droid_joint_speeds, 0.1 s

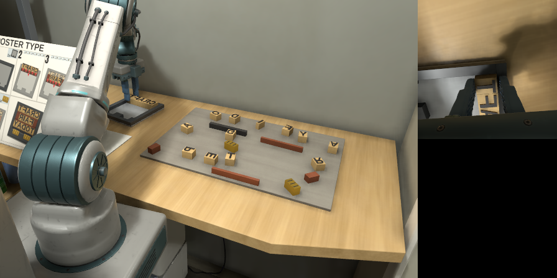R joints -10 52 18 67 -16 64 -45, 669 216 34, 0 -1 -100, 96 -27 0, 33. Torso joints 485. Base. Camera -306 -354 503, 83 24 -51, 28 -96 2

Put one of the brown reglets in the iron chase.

[0.00, -0.04, 0.00, 0.03, 0.01, 0.01, 0.01, 0.60, 0.000, 0.000, 0.000, 0.00]
